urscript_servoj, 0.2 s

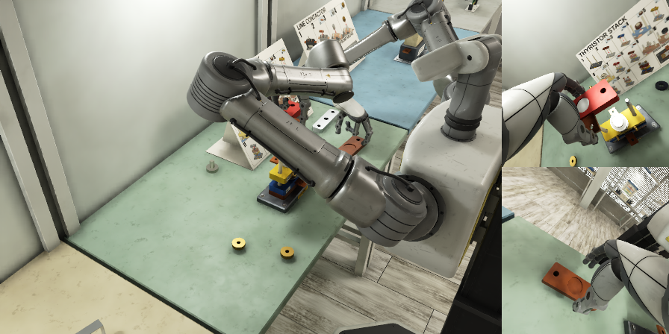R joints 92 77 -121 98 -57 84 25, 429 -389 64, 0 0 -100, -100 6 0, 81, tips 11 3 134, 26 100 135, 7 99 136, -11 44 71. L joints 112 37 -82 131 76 -90 120, 490 -68 276, 0 0 -100, -100 -2 0, 81, tips 11 -3 134, 26 -101 136, 7 -101 135, -11 -46 60. Torso joints 657. Base. Camera -80 903 987, 46 -64 -62, -81 -58 0
servoj([1.6101, 1.3477, -2.1077, 1.7128, -0.9966, 1.4714, 0.4421]) # right
rq_move(56) # right
set_thumb([0.011, 0.003, 0.134]) # right
set_index([0.026, 0.100, 0.135]) # right
set_middle([0.007, 0.099, 0.136]) # right
set_ring([-0.011, 0.044, 0.071]) # right
servoj([1.9597, 0.6445, -1.4284, 2.2904, 1.3263, -1.5621, 2.0991]) # left
rq_move(55) # left
set_thumb([0.011, -0.003, 0.134]) # left
set_index([0.026, -0.101, 0.136]) # left
set_middle([0.007, -0.101, 0.135]) # left
set_ring([-0.011, -0.046, 0.060]) # left
set_torso([0.657])
set_base([0.000, 0.000, 0.0000])

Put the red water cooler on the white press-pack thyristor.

servoj([1.5984, 1.3381, -2.1098, 1.7102, -1.0032, 1.4562, 0.4450]) # right
rq_move(55) # right
set_thumb([0.011, 0.002, 0.134]) # right
servoj([1.9774, 0.5713, -1.4277, 2.2690, 1.3317, -1.5719, 2.1512]) # left
rq_move(92) # left
set_thumb([0.014, -0.054, 0.124]) # left
set_index([0.024, -0.075, 0.135]) # left
set_middle([0.006, -0.075, 0.131]) # left
set_ring([-0.011, -0.045, 0.061]) # left
set_base([0.000, 0.000, -0.0002])
